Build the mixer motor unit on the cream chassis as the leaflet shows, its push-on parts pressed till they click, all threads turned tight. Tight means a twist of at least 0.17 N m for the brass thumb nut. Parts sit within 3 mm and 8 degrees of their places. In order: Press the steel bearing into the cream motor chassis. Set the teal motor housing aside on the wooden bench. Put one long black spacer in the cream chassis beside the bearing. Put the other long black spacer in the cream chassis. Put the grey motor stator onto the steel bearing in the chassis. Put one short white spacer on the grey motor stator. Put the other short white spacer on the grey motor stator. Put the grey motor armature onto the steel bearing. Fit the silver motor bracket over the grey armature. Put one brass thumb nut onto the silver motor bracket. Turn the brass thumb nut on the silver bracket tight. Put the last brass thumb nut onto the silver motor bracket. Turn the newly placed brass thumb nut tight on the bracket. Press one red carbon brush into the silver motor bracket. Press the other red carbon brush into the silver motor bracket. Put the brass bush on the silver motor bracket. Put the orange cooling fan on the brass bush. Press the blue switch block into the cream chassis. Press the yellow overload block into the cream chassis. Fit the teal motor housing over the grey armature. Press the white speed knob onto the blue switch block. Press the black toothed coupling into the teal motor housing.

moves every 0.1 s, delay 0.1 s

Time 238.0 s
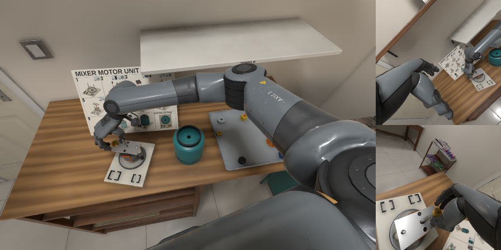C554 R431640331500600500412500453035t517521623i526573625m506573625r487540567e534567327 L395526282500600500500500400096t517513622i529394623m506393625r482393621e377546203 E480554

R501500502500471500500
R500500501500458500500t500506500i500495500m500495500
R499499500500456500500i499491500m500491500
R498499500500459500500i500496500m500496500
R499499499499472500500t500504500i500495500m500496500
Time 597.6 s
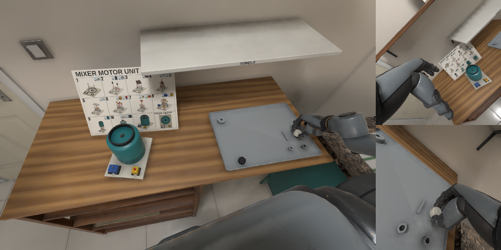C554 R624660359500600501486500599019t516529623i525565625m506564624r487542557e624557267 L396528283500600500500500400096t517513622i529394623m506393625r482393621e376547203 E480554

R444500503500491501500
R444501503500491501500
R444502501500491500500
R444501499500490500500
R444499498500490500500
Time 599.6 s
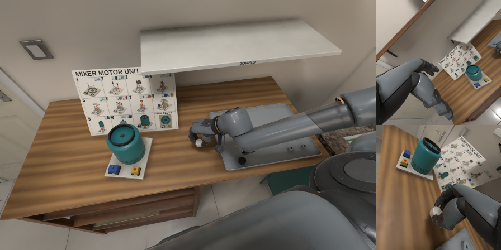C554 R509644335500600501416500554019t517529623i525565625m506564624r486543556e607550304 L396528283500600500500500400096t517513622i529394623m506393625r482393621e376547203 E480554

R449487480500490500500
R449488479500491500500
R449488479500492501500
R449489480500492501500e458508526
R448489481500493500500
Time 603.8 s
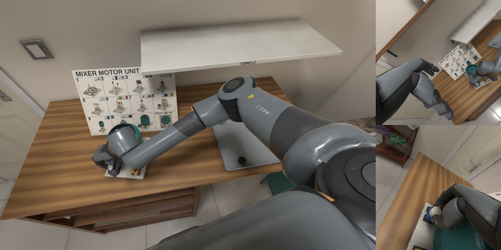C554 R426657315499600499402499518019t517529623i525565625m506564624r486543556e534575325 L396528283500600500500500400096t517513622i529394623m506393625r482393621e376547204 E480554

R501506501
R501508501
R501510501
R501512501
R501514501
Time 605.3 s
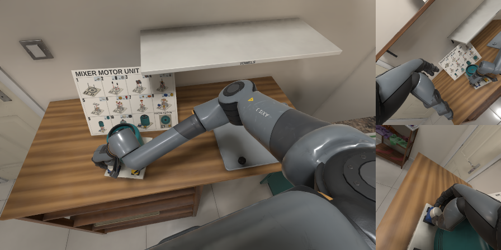C554 R425657315497600500402497518019t515526623i525563624m506562623r486543556e534577324 L396527283500600500500500400096t517513622i529394623m506393625r482393621e376547204 E480554

hold
R498502502
R498500502t506539484i498481493m500483492
Rt502514497i499493498m500494498
R498500502t500499500i500501500m500501500 L499501501
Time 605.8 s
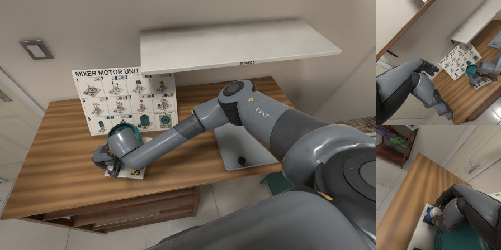C554 R425657315497600500402497518020t515526623i525563624m506562623r486543556e534577324 L396527283500600500500500400096t517513622i529394623m506393625r482393621e376547204 E480554

hold
Rt500500499i500502500m500502500
Rt500500499i500502500m500503500
Rt500496499i501506500m500506500r500499502
Rt501496500i501509500m500507501r500499505
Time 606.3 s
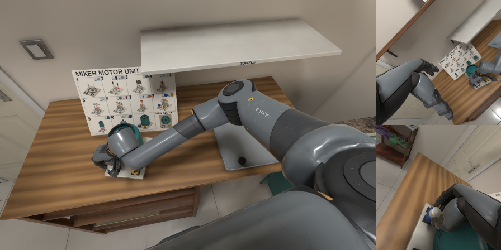C554 R425657315497600500402497518026t515522623i525566624m506565623r486543556e534577324 L396528283500600500500500400096t517513622i529394623m506393625r482393621e376547203 E480554

Ri501506500m500506501r500498508
Rt501500501i500502500r500498507
Rt501502501r500499505
Rm500501500r500500503
hold
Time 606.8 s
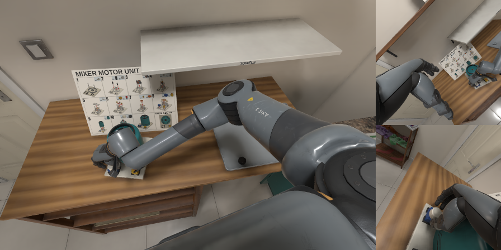C554 R425657315497600500402497518035t516520624i526572624m506571624r487540565e534577324 L396528283500600500500500400096t517513622i529394623m506393625r482393621e376547203 E480554

hold
R500490500r500500501
R500479500t500499500i500501501m500501501
R502465499
R506458497i500501500m500501500e508469512
R520462492499499499500e519471512
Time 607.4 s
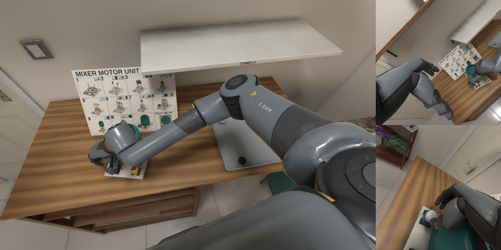C554 R425649315497600500402497518036t517520624i526573625m506573625r487540567e535572326 L396528283500600499500499400096t517513622i529394623m506393625r482393621e377547203 E480554

R536472487e533479510
R548485485500499499500
R554497485
R556505489499501499500
R555510495499504499500
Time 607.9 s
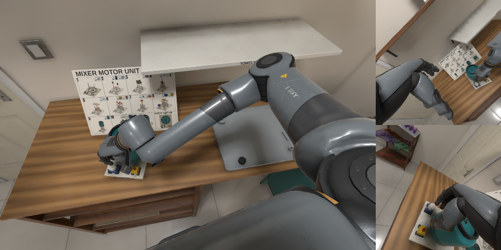C554 R444636309497600501401497517036t517520624i526573624m506573624r487540567e553563330 L396528283500600500500500400096t517513622i529394623m506393625r482393621e376547203 E480554

R554513500499507499500e551503488
R554515504500508499500e550501484
R553517507500509499500
R553518509499510499500
R553517508499509499500
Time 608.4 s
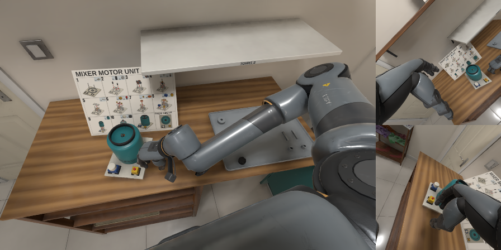C554 R473643310498600500404498529036t517520624i526573624m506573624r487540567e581565323 L396528283500600500500500400096t517513622i529394623m506393625r482393621e376547203 E480554

R553516505500508499500
R553516501500506499500
R553515498500505499500e536484470
R553513497
R554511499499501500500
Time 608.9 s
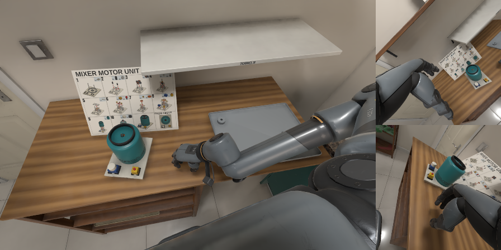C554 R502651312499600500409499542036t517520624i526573624m506573624r487540567e604561307 L396528283500600500500500400096t517513622i529394623m506393625r482393621e376547203 E480554

R554509505
R552507509
R543505510
R534504509
R528503509
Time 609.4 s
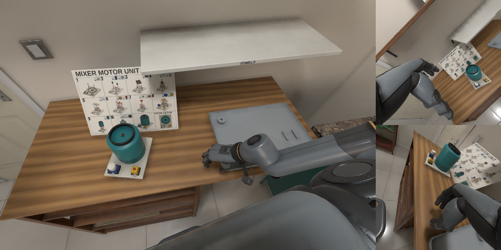C554 R529655315499600499410499543036t517520624i526573624m506573624r487540567e616549291 L396527283500600500500500400096t517513622i529394623m506393625r482393621e376547204 E480554

R526503509
R525502508
R524502508
R522501508
R522501509
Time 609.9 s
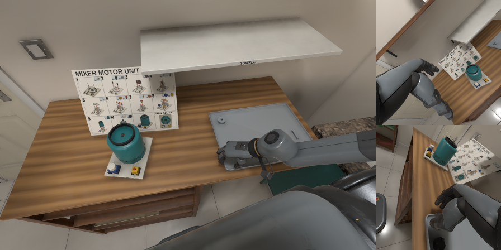C554 R543657320499600499410500543036t517520624i526573624m506573624r487540567e620547281 L396528283500600499500499400096t517513622i529394623m506393625r482393621e376547203 E480554

R527501512
R536502516
R536502516500500499500
R528501512
R516500508
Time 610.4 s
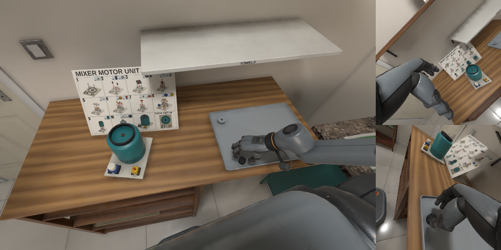C554 R559658327500600499410500543036t517520624i526573624m506573624r487540567e623548272 L396528283500600499500499400096t517513622i529394623m506393625r482393621e376547203 E480554

hold
hold
hold
hold
hold
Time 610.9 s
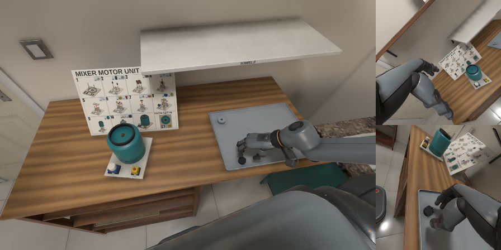C554 R563658329500600499410501543036t517520624i526573624m506573624r487540567e623548272 L396528283500600500500500400096t517513622i529394623m506393625r482393621e376547203 E480554

R495507498
R490514497501501500500
R490516498
R493515498
R497514499500500501500
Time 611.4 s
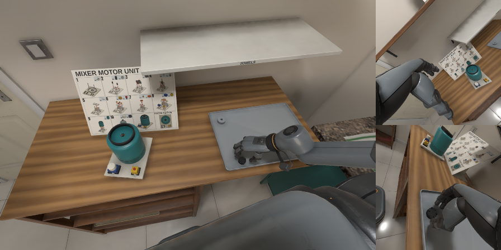C554 R560662328500600500410500544036t517520624i526573624m506573624r487540567e623553272 L396528283500600500500500400096t517513622i529394623m506393625r482393621e376547203 E480554

R499512499
R500507499
hold
hold
R500500500t500504500i500498500m500497500
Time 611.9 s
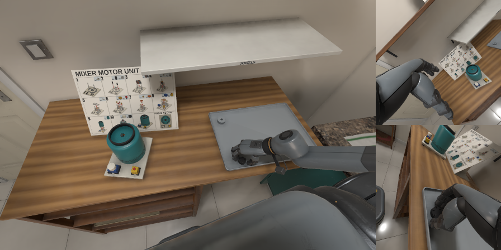C554 R559667327499600500410499544036t517520624i526573624m506573624r487540567e623558272 L396527283500600500500500400096t517513622i529394623m506393625r482393621e376547203 E480554

Rt500506500i500496500m500495500
Ri500496500
Rt500505500i500496500m500495500
Rt500505500i500496500m500495500
Rt500499500i500496500m500501500
Rt501509497i500497499m500496498
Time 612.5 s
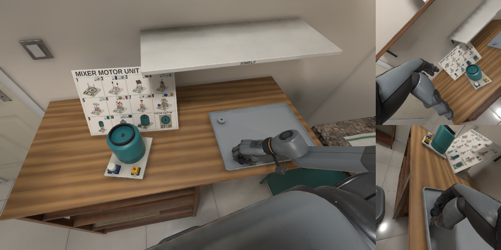C554 R559667327499600500410499544026t517525624i525568625m506568625r487540567e623558272 L396528283500600500500500400096t517513622i529394623m506393625r482393621e376547203 E480554

Rt503528490i499488497m500487495r500500497
Rt506543480i498481493m500479491
Rt504534486i499483494m500483493r500500497
Ri499482494m500483493r500500497
Rt504533486m500482492r500500497
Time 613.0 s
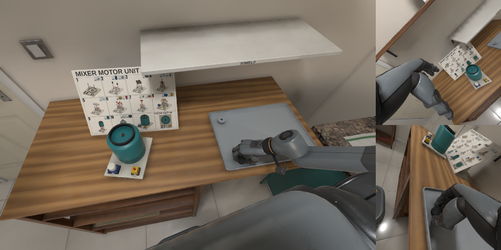C554 R559667327499600500410499544022t517529623i525568624m506567624r487540564e623558272 L396528283500600499500499400096t517513622i529394623m506393625r482393621e376547203 E480554

Rt505534485i499482494r500500497
Rt505535485i498481494m500481492r500500497
Rt506536484
R499498500t506537483i498480493m500480491r500501497
R498491499t506538482
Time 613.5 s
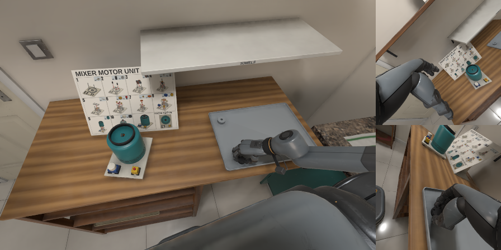C554 R559667327499600500410499544022t516529623i525567624m506567624r487540560e623558272 L396528283500600500500500400096t517513622i529394623m506393625r482393621e376547203 E480554

R493482498501501500500t506539481i498479492m500479490
R477479496501503500500t506540481i498478492r500501499
R462481496500505501500t507540480m500478490
R460486498500506501500t507543478i498477491m500477489r500501499
R466492500500505501500t508544476i498476490m500476488
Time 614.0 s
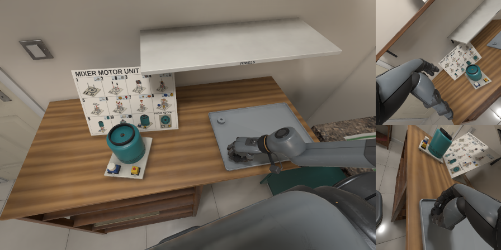C554 R550659326499600501412499547021t516529623i525567624m506567624r487542557e622551277 L396527283500600500500500400096t517513622i529394623m506393625r482393621e376547204 E480554

R470495502500505500500
R467495502501505500500e492505522
R457493502501506500500e490516521
R449491501500507500500e487521525
R446486504500507500500
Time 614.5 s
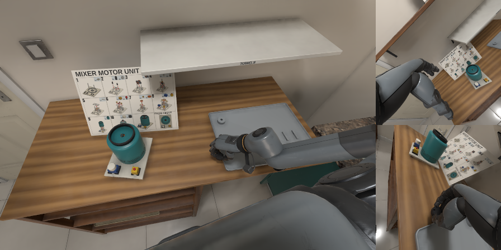C554 R530656326498600501417498556021t516529623i525567624m506567624r486543556e616552289 L396528283500600499500499400096t517513622i529394623m506393625r482393621e376547203 E480554

R446482505500506500500
R448478507501505501500
R450475509501504501500
R452472509501504500500
R453471509501504500500e467510530
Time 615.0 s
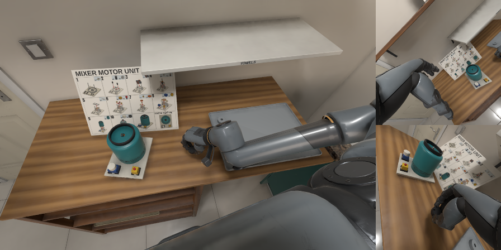C554 R503646329498600502424497565021t516529623i525567624m506567624r486543556e606564304 L396527283500600499500499400096t517513622i529394623m506393625r482393621e376547203 E480554

R453471509500504501500
R452472510500503501500
R451473509501503500500
R450474508501504500500
R450476506501504501500
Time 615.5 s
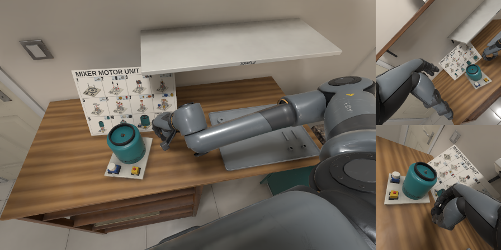C554 R477631334498600502428497570021t516529623i525567624m506567624r486543556e586569319 L396528283500600499500499400096t517513622i529394623m506393625r482393621e376547203 E480554

R449478506501504501500e450503518
R448480505501505501500e447498516
R448486504501505501500
R452500502501504501500
R462511501501503501500
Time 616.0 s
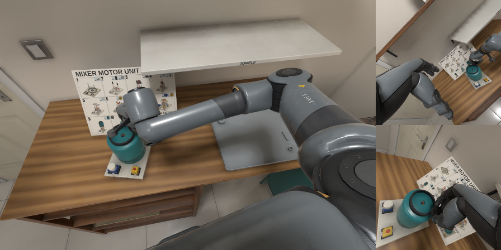C554 R449620337497600503435496575021t516529623i525567624m506567624r486543556e558571328 L396528283500600499500499400096t517513622i529394623m506393625r482393621e376547203 E480554

R479517500
R493516500
R501510500501500501500
R502503500
hold
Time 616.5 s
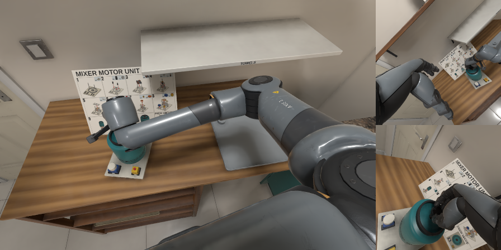C554 R438627337497600504437494577021t516529623i525567624m506567624r486543556e547575326 L396528283500600499500499400096t517513622i529394623m506393625r482393621e376547203 E480554

Rt509544476i498475490
hold
hold
hold
hold
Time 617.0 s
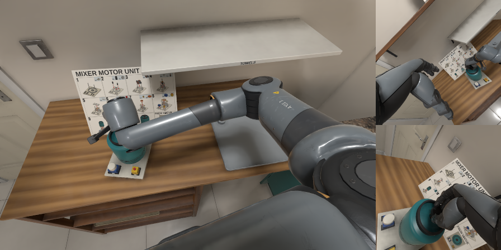C554 R438627337496600505437494577021t517529623i525567624m506567624r486543556e547575326 L396528283500600500500500400096t517513622i529394623m506393625r482393621e377547203 E480554

R501501499
R501504498499500500500
R500506498
R500506499
R500505500
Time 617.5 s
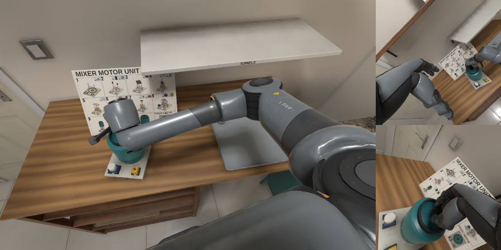C554 R438628336496600504437495577021t517529623i525567624m506567624r486543556e547576326 L396528283500600500500500400096t517513622i529394623m506393625r482393621e376547203 E480554

R501505500
R501506500
R501507500
R501507500
hold
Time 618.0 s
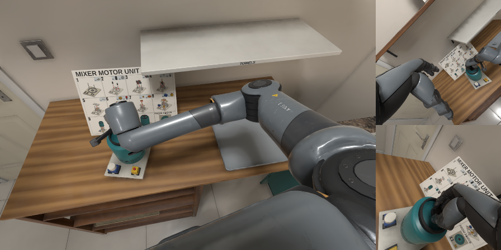C554 R438630336496600504437494577021t517529623i525567624m506567624r486543556e547577326 L396528283500600500500500400096t517513622i529394623m506393625r482393621e376547204 E480554

hold
R500501501
hold
R500501501500500500500
hold
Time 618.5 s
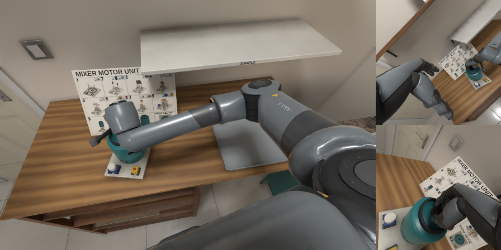C554 R438630336496600504437494577021t517529623i525567624m506567624r486543556e547577326 L396528283500600499500499400096t517513622i529394623m506393625r482393621e376547203 E480554

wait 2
R501502500t508545475m500475487
R501504500i498474490
R501507500
R501509499
R501510500i498474489
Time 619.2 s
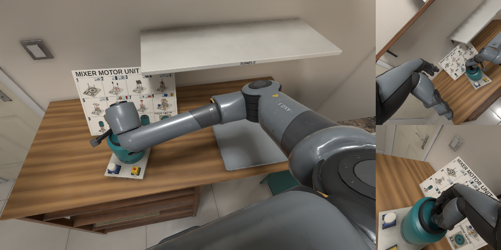C554 R438630337495600504437494577021t517529623i525567624m506567624r486543556e547578326 L396528283500600500500500400096t517513622i529394623m506393625r482393621e376547204 E480554

R501512500
R501514500
R501515500
R502516501t507546473i498475490m500476488
R502518501
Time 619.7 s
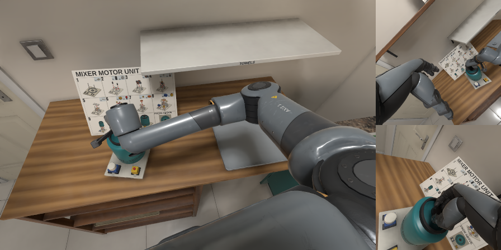C554 R438631337494600505437493577021t517529623i525567624m506567624r486543556e547578326 L396528283500600500500500400096t517513622i529394623m506393625r482393621e376548204 E480554

R502520501
R502521501
R502521501
R502523500
R502525500
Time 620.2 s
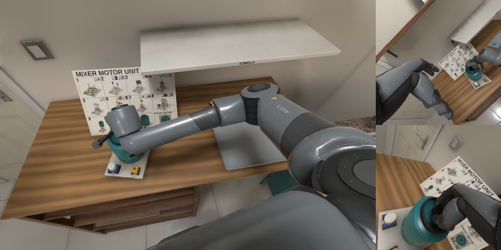C554 R437632337494600506437492577021t515530622i525568624m506568624r486543556e546579326 L396528283499600500500500400096t517513622i529394623m506393625r482393621e376548205 E480554

R502527501
R498502504499500500500
hold
R497504504500500500500
hold
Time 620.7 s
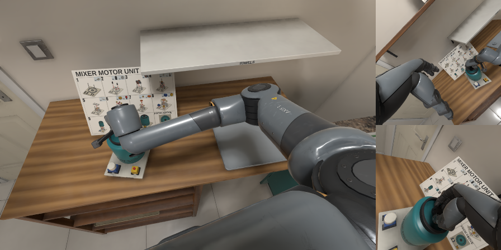C554 R437632337494600505437492577021t515530622i525567624m506568624r486543556e547580325 L396528283500600500500500400096t517513622i529394623m506393625r482393621e376547204 E480554

hold
hold
R498502502
R499500501t506536484i498481494m500480492
R499499501t502513497i499493499m500493498
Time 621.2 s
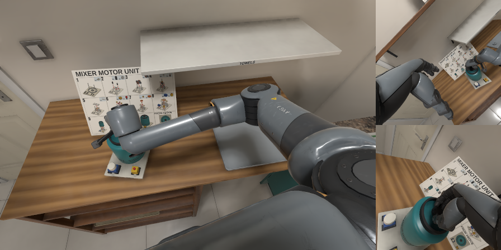C554 R437632337494600505437492577021t514530622i525567624m506568624r486543556e547580325 L396528283500600500500500400096t517513622i529394623m506393625r482393621e376547204 E480554

Rt500499500i500501500m500501500 L499501501
R499500501
Rt500500499i500502500m500502500
Rt500500499i500503500m500502500
Rt500498500i500504500m500504500
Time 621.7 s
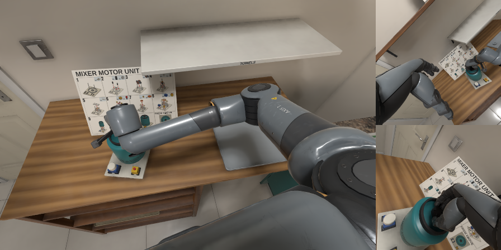C554 R437631337494600505437492577027t514526622i526569624m506570624r486543556e547579325 L396528283500600500500500400096t517513622i529394623m506393625r482393621e376547204 E480554

Rt501498500i500503500
Ri500499500m500501500
Rt501499499m500498500
Rt500500499
Rt500501500i500499500
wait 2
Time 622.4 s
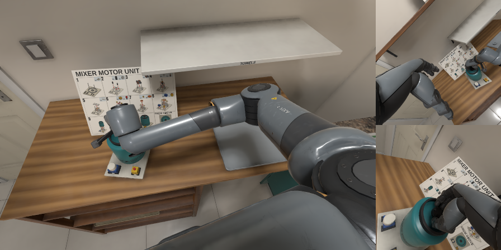C554 R437631337494600505437492577030t515524622i526570624m506571624r486543556e547579325 L396528283500600500500500400096t517513622i529394623m506393625r482393621e376547203 E480554

R500492500
R501482500t500494501i500503500m500503500r500499502
R504471500t501489501i501510500m500509500r500499505e504486506
R508465499499499499500t501484501i501515500m500515500r500499505e507480508
R513462491499496498500t501482501i502518500m500518500r500499505
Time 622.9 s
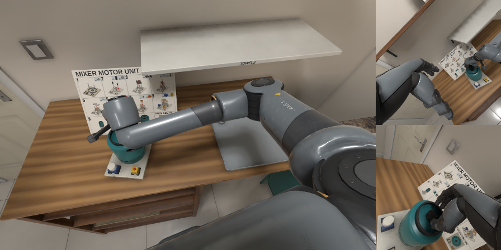C554 R439623337494600505437492577042t515518623i526576625m506576624r487541560e548577326 L396528283500600499500499400096t517513622i529394623m506393625r482393621e377548203 E480554

R516464481498495497500t501482500i502518500m500518500r500499505
R515472472497499497500t501487500r500499505
R512482468497503497500
R507494474498504497500
R502502484
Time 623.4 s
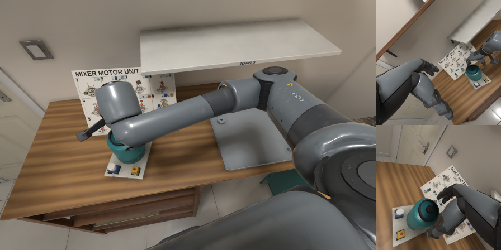C554 R446608325498600501435498576083t517497623i528596625m506596625r487540566e552570328 L396528283500600499500499400096t517513622i529394623m506393625r482393621e376548203 E480554

R500504493499501498500
hold
hold
hold
hold
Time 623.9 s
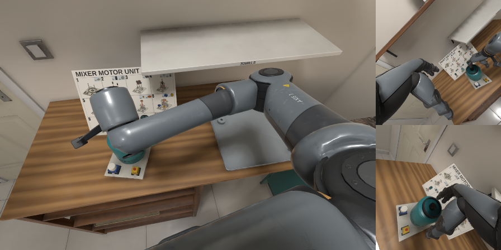C554 R446609322500600500436500577083t517496623i528596625m506596624r487540567e550571328 L396528283500600499500499400096t517513622i529394623m506393625r482393621e376548203 E480554

hold
hold
hold
hold
hold
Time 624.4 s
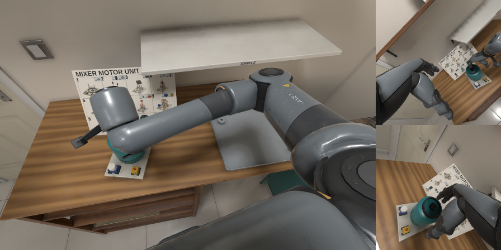C554 R446609322500600500436500577083t517496623i528596625m506596624r487540567e550571328 L396528283500600500500500400096t517513622i529394623m506393625r482393621e376548203 E480554

hold
hold
hold
hold
hold
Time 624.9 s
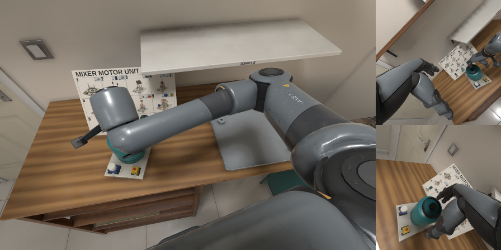C554 R446609322500600500436500577083t517496623i528596625m506596624r487540567e550571328 L396528283500600500500500400096t517513622i529394623m506393625r482393621e376548203 E480554

done
